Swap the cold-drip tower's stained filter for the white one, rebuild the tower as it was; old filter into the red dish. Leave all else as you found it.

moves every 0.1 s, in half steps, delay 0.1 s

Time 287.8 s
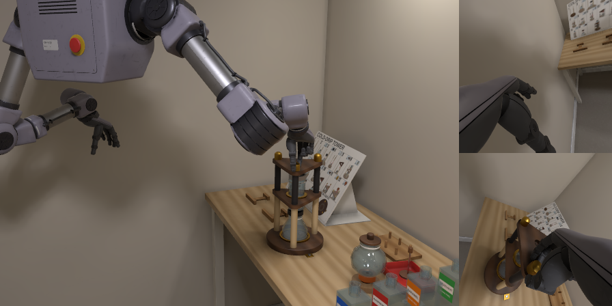C516 R550601570501600499521501598030t515524624i522570626m505570625r489540565l473538559e517546471 L383603640501600500452500412096t515512623i526395624m505394625r484394622l460398603e333569549

R507498498501398501500
R503498500500396503500t500502500i500497500m500498500
R501496501500390503500t500505500i499494500m500496500
R500498503500386503500m500496500
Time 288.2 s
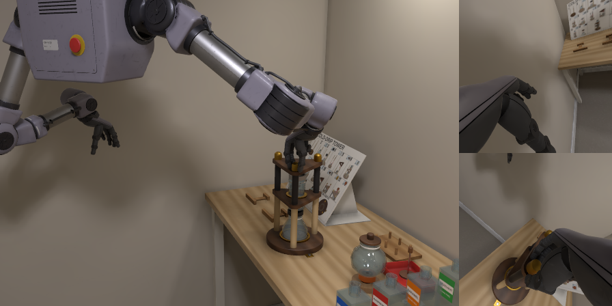C516 R551601570502600499451501587029t515525624i522569626m505569625r489540566l473538559e527541479 L383603640501600500452500412096t515512623i526395624m505394625r484394622l460398603e334569548

R501498501499386504500t500504500i500495499m500496500
R500498500497398503500t500504500i500498499m500496500
R500498500497438500500t500505499i500495499m500498499
R500498500497476500500t501514496i499492498m500495498r500500498l500500498
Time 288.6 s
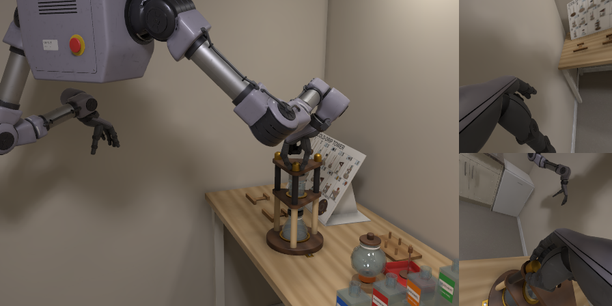C516 R551601570500600501404500528021t515529625i522564625m505564625r489540566l473538559e525553504 L383603640501600500452501412096t515512623i526395624m505394625r484394622l460398603e334569548

Rt502520493i499489497m500493497r500500497
Rt501515495i499492498m500495498l500500497
Rr500500497
Rr500500497l500500498
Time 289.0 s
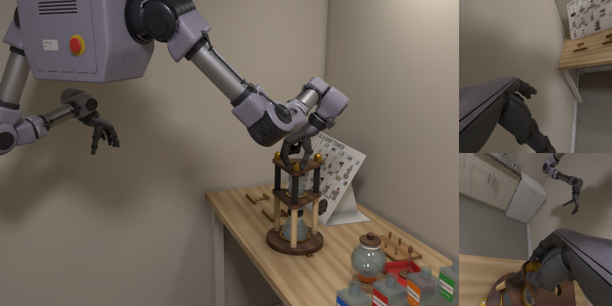C516 R551601570500600500402500518018t515530624i522563625m505563625r489540563l473538557e524554508 L383603640501600500452500412096t515512623i526395624m505394625r484394622l460398603e334569548

R500500500500512500500l500500498
R499500499500552500500r500501497l500500498
R499500499499592499500
R499500499500614500500t502516495i499491497m500495498r500501497l500501498
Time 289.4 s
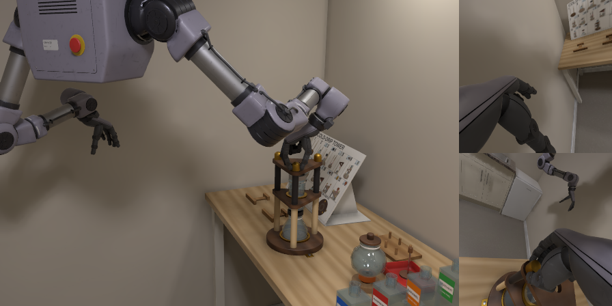C516 R551601570500600500405500532018t515530624i522563625m505563624r489541560l473538554e525553504 L383603640501600500452500412096t515512623i526395624m505394625r484394622l460398603e333569548

R499500499501614499500t504518494i499490497m500493497
R499500499501610499500t504520493i499489496m500492496r500501498l500501498
R499500501503604500500
R499500501503602500500m500491497r500501499l500501499
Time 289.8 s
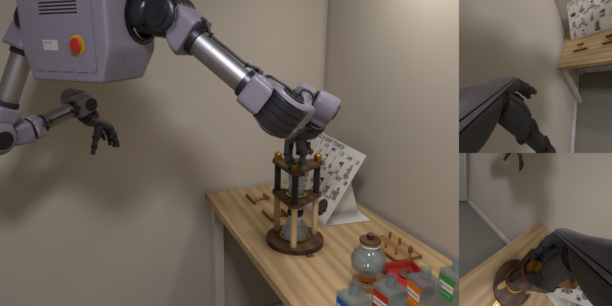C516 R550601570501600498457502590017t514531624i522563625m505564624r488542557l473539552e527541479 L383603640501600500452500412096t515512623i526395624m505394625r484394622l460398603e333569549

R497498503503602500500m500492497
R497498503501606499500
R497498503501614499500
R500498503500618497500
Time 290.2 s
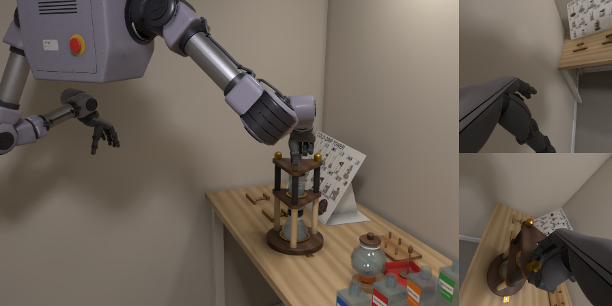C516 R550601570499600499527501596017t514531624i522563625m505564624r488543556l472539551e517546471 L383603640501600500452500412096t515512623i526395624m505394625r484394622l460398603e334569548

R500498503500618497500
R500498503500618497500
R501498501499616499500
R500498503499618499500
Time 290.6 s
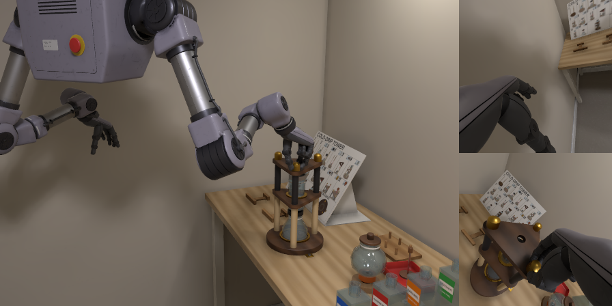C516 R550601571499600501589500546017t514531624i522563625m505564624r488543556l472539551e491570488 L383603640501600500452500412096t515512623i526395624m505394625r484394622l460398603e334569548

R501498501496616499500
R501498501497618500500
R501498501497612500500t504517494i499490497m500493497l500501500
R501498501497580500500t502507498i500496499m500497499
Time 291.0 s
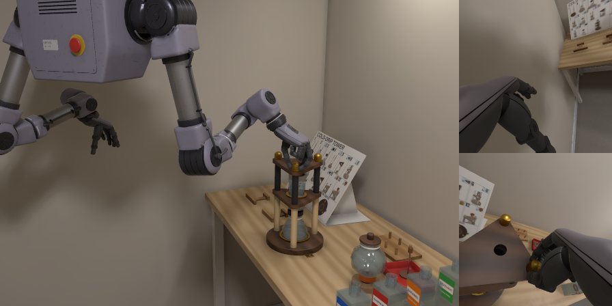C516 R551601571500600501594501467017t514531624i522563625m505563624r488543556l472539551e481576515 L383603640501600500452501412096t515512623i526395624m505394625r484394622l460398603e334569548

R499498501497532500500t499500500i500501500m500501500l500499500
R499498501497472500500t500499500l500499500
R497500500497422500500i500501500m500501500
R499500499500392500500t500499500
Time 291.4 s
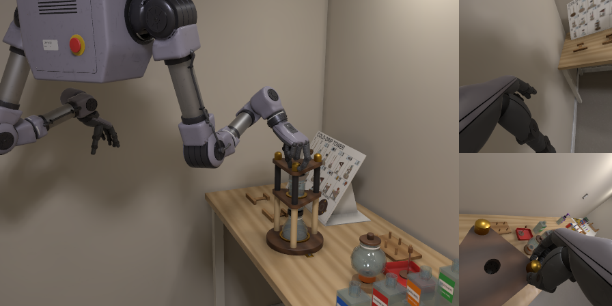C516 R551601571500600500582500443021t514529624i522565625m505566625r488543556l472539551e482575523 L383603640501600500452501412096t515512623i526395624m505394625r484394622l460398603e334569548

R497500497500386500500t500498500i500502500m500501500
R499498499500386500500t500497500i500503500m500503500
R499500499500384500500
R499500499501386501500t500498500i500502500r500499502l500500502
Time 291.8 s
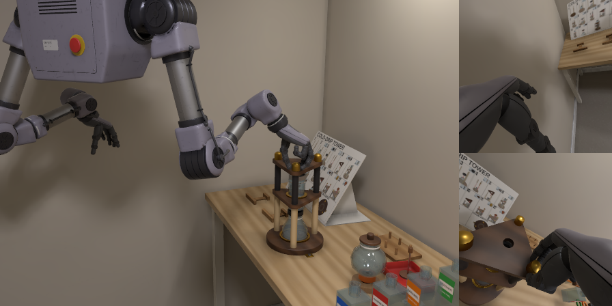C516 R550601571500600499598500518025t514527624i522567625m505567625r488543556l472539551e484575500 L383603640501600500452500412096t515512623i526395624m505394625r484394622l460398603e333569549

R497500497501386501500r500499505l500499505
R497500497501386501500i500501500r500499505
R500500497502386504500r500499506l500499505
R503500497502390504500t501499501m500500501r500499505
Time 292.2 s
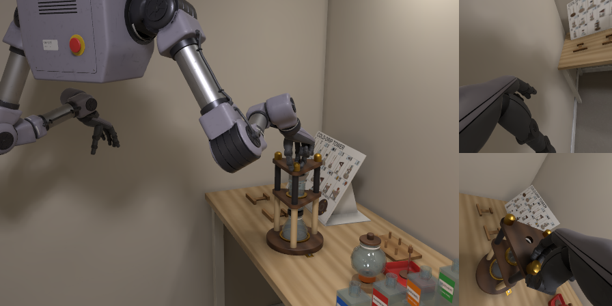C516 R550601571501600499555500584028t514525624i522569625m505569625r488542560l473538555e506557475 L383603640501600500452500412096t515512623i526395624m505394625r484394622l460398603e333569549

R503498497500394503500r500499504l500499503
R503500497500396503500
R504498498500396503500r500500501l500500501
R504498498500396503500t500504500i500496500m500496500r500500501
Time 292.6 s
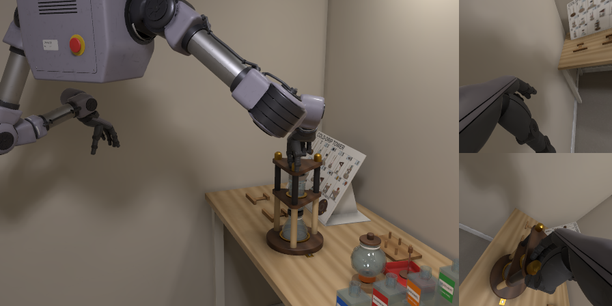C516 R550601570501600499482501598030t515524625i522569625m505569626r489540565l473537559e525539473 L383603640501600500452500412096t515512623i526395624m505394625r484394622l460398603e333569548

R500498500500390503500t500506500i500495500m500494500
R499498501500384503500t500506500i499495500m500494500
R501498501499382501500t500502499i500499499m500498499
R501498501499404501500t500509497i500496499m500496498r500500499l500500499
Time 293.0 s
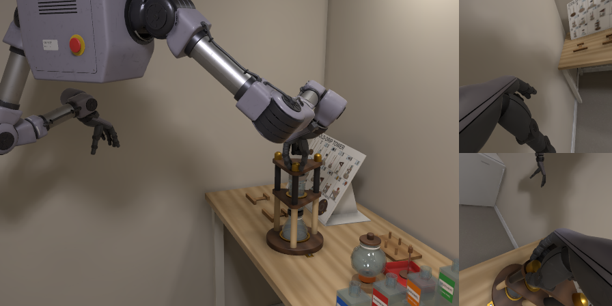C516 R551601570501600501419500558021t515529625i522565626m505565626r489540566l473538560e526549492 L383603640501600500452500412096t515512623i526395624m505394625r484394622l460398603e334569548

R500498500496446502500t501517494i499492497m500492496r500500497l500500497
R499498499496480502500t502522492i499489497m500490496
Rt502519494i499491497m500492497r500500497l500500497
Rt502520494m500492497r500500497l500500498
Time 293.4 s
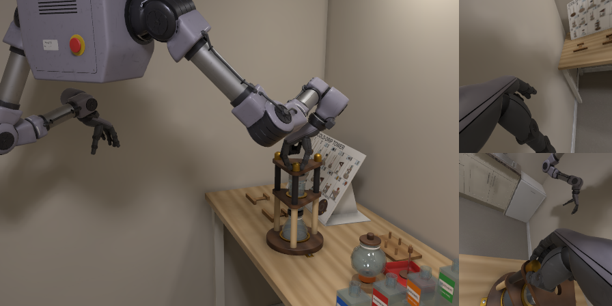C516 R551601570500600500402500518018t515530624i522564625m505563625r489540564l473538557e524554509 L383603640501600500452500412096t515512623i526395624m505394625r484394622l460398603e334569548

Rt502521493i499491497l500500498
Rr500500497l500500498
R499500499500522500500t503525490i499489496m500490495l500501498
R499500499500564500500t503526490i499488496r500501497l500501498
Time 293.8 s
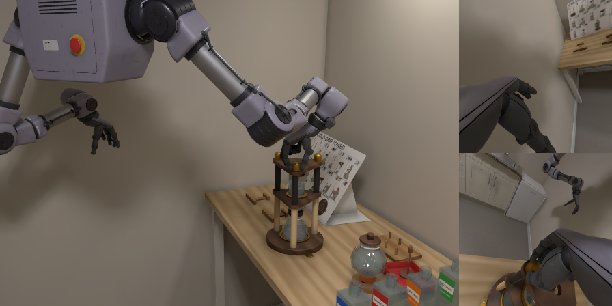C516 R551601570500600500402500517018t515530624i522564625m505563625r489540560l473538555e524555509 L383603640501600500452500412096t515512623i526395624m505394625r484394622l460398603e334569548

R499500499500600500500l500501498
R497498497500616500500m500489495r500501498l500501498
R499500499500616500500r500501498
R497500500501612501500l500501499
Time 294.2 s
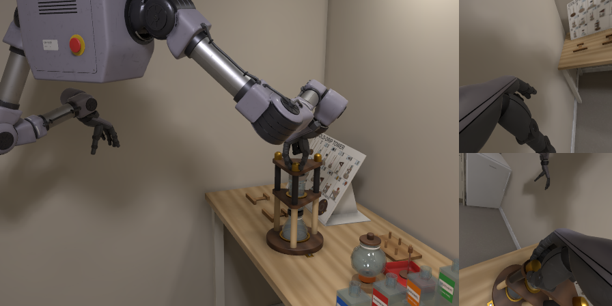C516 R551601570501600499428501570017t515531624i522564625m505563624r488541557l473539552e526547488 L383603640501600500452500412096t515512623i526395624m505394625r484394622l460398603e333569549

R497500500503606500500
R496498502503604500500
R497498503503600500500
R497498503503592500500
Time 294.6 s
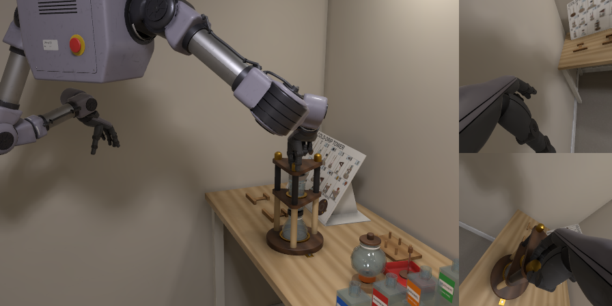C516 R550601570500600499496501600017t514531624i522564625m505564624r488542556l472540551e524540472 L383603640501600500452500412096t515512623i526395624m505394625r484394622l460398603e333569549

R497498503501576499500
R499498504501568499500
R499498504501566499500
R500498503500564500500
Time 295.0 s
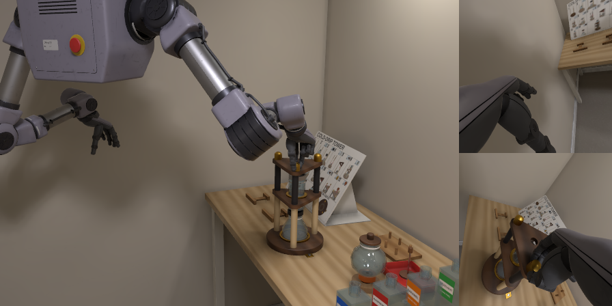C516 R550601570500600500550500587017t514531624i522564625m505564625r488542556l472540551e509554473 L383603640501600500452500412096t515512623i526395624m505394625r484394622l460398603e334569548

R500498503500562500500
R500498503499564499500t506525490r500501500
R500498503499566499500
R500498503500564500500
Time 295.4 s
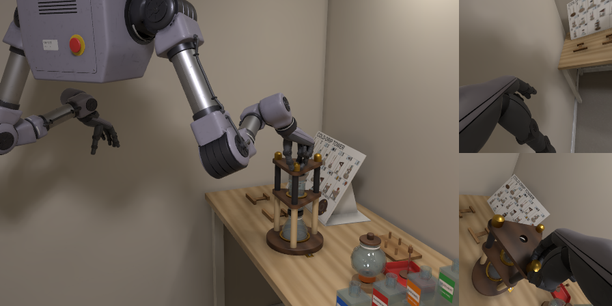C516 R550601571500600500582500557017t513531624i522564625m505564625r488542556l472540551e494567484 L383603640501600500452500412096t515512623i526395624m505394625r484394622l460398603e334569548

R500498503500562500500
R500498503499552499500
R501498501499536499500
R501498499499526499500
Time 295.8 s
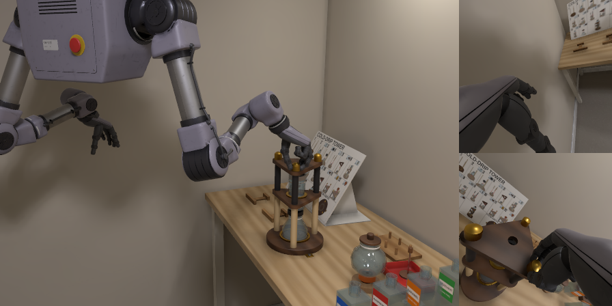C516 R550601571500600500598500520017t514532624i522563625m505565625r488543556l472540551e484574499 L383603640501600500452500412096t515512623i526395624m505394625r484394622l460398603e334569548

R501498499500522500500
R501498499500522500500
R500500497500494500500
hold
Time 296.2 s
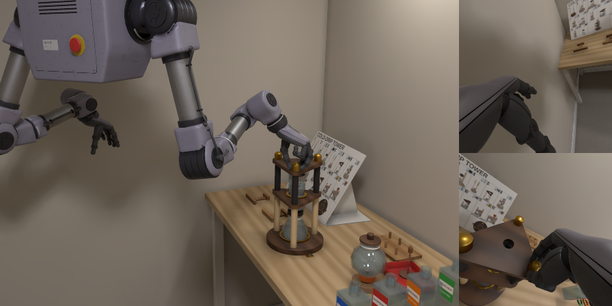C516 R550601571500600501600500504017t515532623i522563625m505565625r488543556l472540551e481576504 L383603640501600500452500412096t515512623i526395624m505394625r484394622l460398603e334569548

R500500497t506524491m500485494
hold
hold
Rt502513496i499494498m500492497
Rt500501500i500499500m500499500
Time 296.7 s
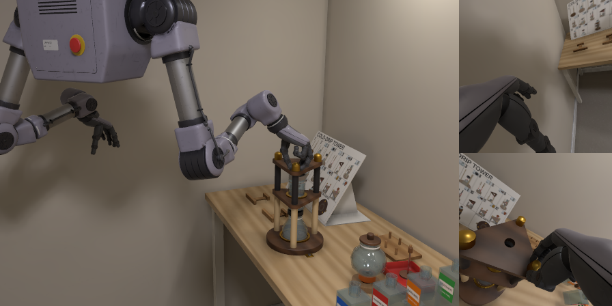C516 R550601571500600501599500510018t516531624i522564625m505566625r488543556l472540551e482575502 L383603640501600500452500412096t515512623i526395624m505394625r484394622l460398603e334569548

Rt499500500i500501500m500501500
Rt500500499
Rt500500499i500501500m500501500
Rt500499500m500501500
Rt500496500i500504500m500504500
Rt500492501i501507500m500505500r500498504l500499504
Rt500494501r500499505
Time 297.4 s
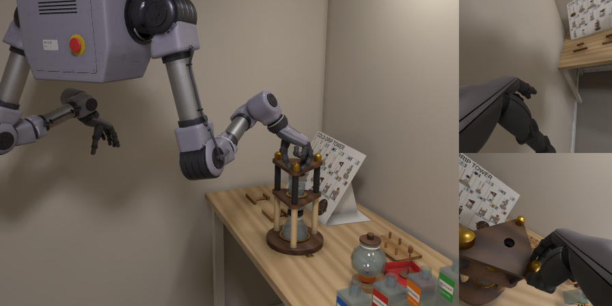C516 R550601571500600501600500510026t515528624i522567625m505570625r488543556l472540551e482575502 L383603640501600500452500412096t515512623i526395624m505394625r484394622l460398603e334569548

Ri500503501m500501500r500499505l500499505
Rr500499505l500499504
Ri500499500r500499505l500499504
Rr500499504
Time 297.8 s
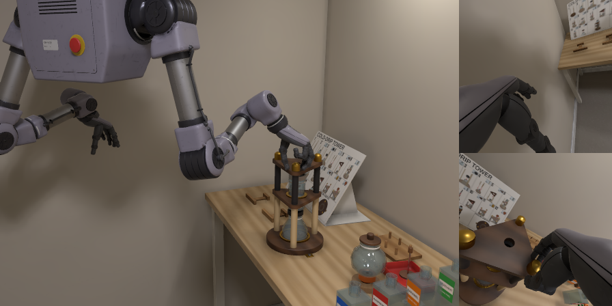C516 R550601571500600501600500510034t515523625i523572626m505572625r489541563l473538557e482575502 L383603640501600500452500412096t515512623i526395624m505394625r484394622l460398603e334569548

hold
hold
R500480503500492500500t500497500i500503500m500503500
R504460504499484501500t500493500i501507500m500506500
R527446506496476504500t500490500i501510500m500509500
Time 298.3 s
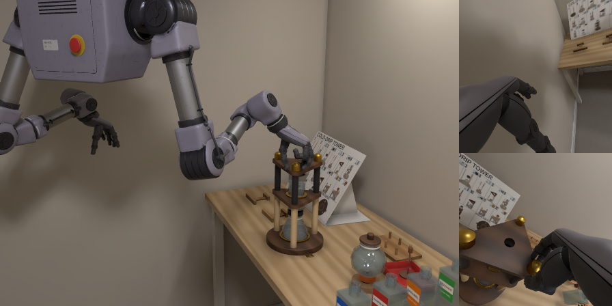C516 R550600571500600501599500512035t515522625i523572625m505572625r489540566l473538559e483575502 L383603640501600500452500412096t515512623i526395624m505394625r484394622l460398603e334569548

R553446508495470509500t500489500i501511500m500510500
R578462505492464512500t500489500i501511500m500511500
R592486496493464513500t500490500i501509500m500509500
R598510478497462511500m500506500
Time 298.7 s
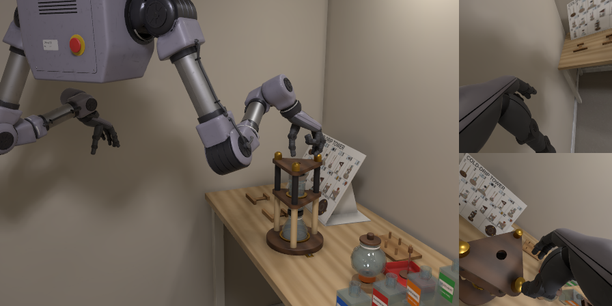C516 R559590572495600496595506532060t515510625i524585625m505584626r489540566l473538559e502568498 L383603640501600500452500412096t515512623i526395624m505394625r484394622l460398603e333569549

R598526461502462510500
R592538447505462510500
R586544441506462508500
R582548434509460505500
